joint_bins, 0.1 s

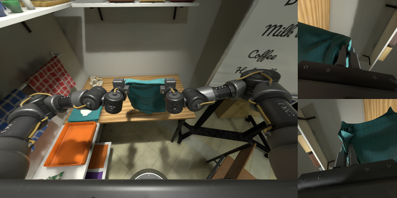R joints 85 27 -108 126 9 -96 7, 591 -102 453, 96 2 -26, -26 -1 -96, 7. L joints 67 35 -79 129 -24 -95 15, 591 147 454, 96 1 -26, 26 0 96, 8. Torso joints 936. Base. Head 0 49. Camera 130 -1 829, 66 0 -75, 0 -100 0

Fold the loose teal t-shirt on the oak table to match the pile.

125 128 128 131 129 126 126 10 125 128 127 131 131 126 125 17 128 128 128 128 128 128
